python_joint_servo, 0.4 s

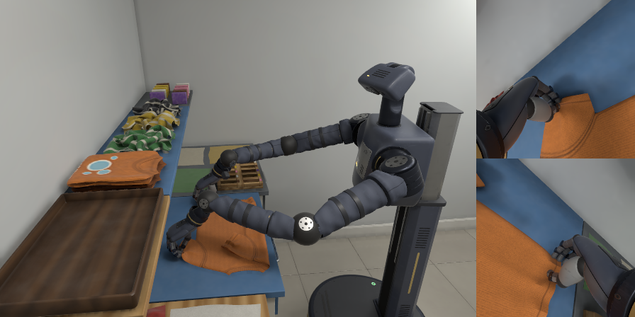R joints 70 10 -66 56 42 -64 35, 727 -44 815, 0 -1 -100, 99 17 0, 27, tips 15 27 124, 21 69 125, 4 70 125, -13 68 122, -28 70 110. L joints 65 24 -50 53 36 -65 32, 758 264 816, 1 0 -100, -98 -17 -1, 0, tips 14 -48 121, 21 -58 126, 4 -51 123, -12 -50 122, -28 -51 109. Torso joints 595. Base. Camera 461 1144 1556, 10 -91 -41, -100 -9 -2
right.servo_j([1.229, 0.174, -1.160, 0.976, 0.739, -1.108, 0.608])
right.gripper.move(0.027)
right.move_thumb(0.015, 0.027, 0.124)
right.move_index(0.021, 0.069, 0.125)
right.move_middle(0.004, 0.070, 0.125)
right.move_ring(-0.013, 0.068, 0.122)
right.move_little(-0.028, 0.070, 0.110)
left.servo_j([1.138, 0.415, -0.867, 0.927, 0.620, -1.137, 0.551])
left.gripper.move(0.000)
left.move_thumb(0.014, -0.048, 0.121)
left.move_index(0.021, -0.058, 0.126)
left.move_middle(0.004, -0.051, 0.123)
left.move_ring(-0.012, -0.050, 0.122)
left.move_little(-0.028, -0.051, 0.109)
torso.move(0.595)
base.move(0.000, 0.000, 0.000)

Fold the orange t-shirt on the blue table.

right.servo_j([1.224, 0.171, -1.163, 0.966, 0.736, -1.098, 0.607])
right.gripper.move(0.000)
right.move_thumb(0.017, 0.049, 0.118)
right.move_index(0.021, 0.056, 0.122)
right.move_middle(0.004, 0.061, 0.123)
right.move_ring(-0.013, 0.063, 0.122)
right.move_little(-0.027, 0.065, 0.110)
left.servo_j([1.137, 0.409, -0.870, 0.909, 0.621, -1.133, 0.545])
left.move_thumb(0.019, -0.069, 0.110)
left.move_index(0.020, -0.037, 0.117)
left.move_middle(0.004, -0.048, 0.122)
left.move_ring(-0.012, -0.049, 0.122)
